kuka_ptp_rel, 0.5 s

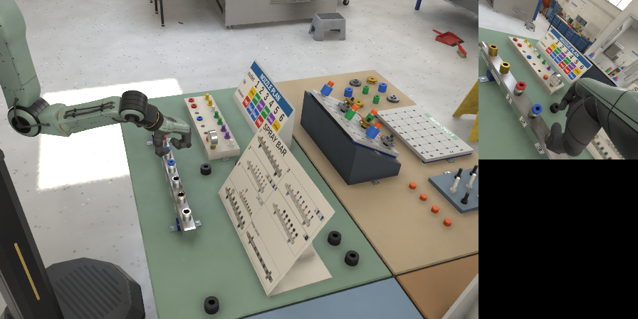R joints 60 -6 117 30 -86 -48, 376 -278 128, 3 1 -100, 99 -13 3, 18, tips 22 30 129, 23 82 130, 8 52 89, -14 49 79. Torso joints 823. Base. Camera -339 -1176 977, 60 52 -61, 67 -74 3

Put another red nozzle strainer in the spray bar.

PTP_REL {A1 -20.53, A2 0.95, A3 -0.30, A4 -10.24, A5 7.36, A6 17.87}
GRIP(18.7)
SET_middle({middle_x 0.0, middle_y -0.3, middle_z 1.1})
